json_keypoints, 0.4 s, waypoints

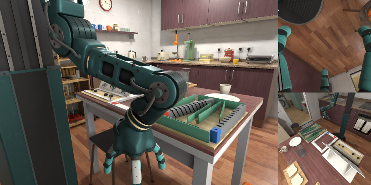R 325 -30 20, 0 0 -100, 100 0 0, 148, tips 0 -84 153, 73 42 153, -73 42 153. Base. Camera 473 -302 322, -42 87 -26, 90 43 -2
{"arm": {"points": [324.8, -29.7, 139.8, 241.3, -29.5, 19.6, 409.1, -29.6, 20.1], "thumb": [0.0, -84.1, 152.5], "index": [72.7, 42.0, 152.6], "middle": [-72.7, 42.0, 152.6]}, "base": [0.0, 0.0, 0.000]}

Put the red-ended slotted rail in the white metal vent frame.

{"arm": {"points": [327.8, -28.5, 138.9, 243.9, -28.5, 18.9, 411.7, -28.6, 18.9]}, "base": [25.1, 1.8, 0.148]}
